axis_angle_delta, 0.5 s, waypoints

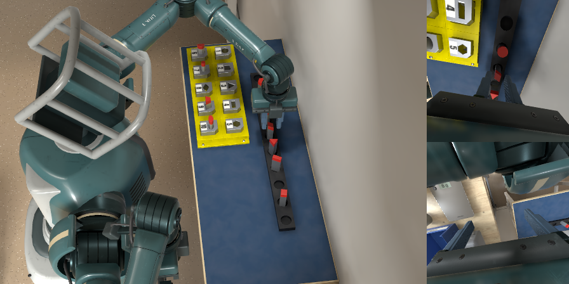R 180 -281 304, 0 0 -100, 0 100 0, 110. L 473 221 53, -1 -1 -100, 100 -5 -1, 28. Base. Camera 218 -812 1429, 6 58 -81, 99 -11 -1

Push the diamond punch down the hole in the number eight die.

left position: -0.1 0.1 -1.8; gripper: 0.7
base: 0.0 0.0 0.0
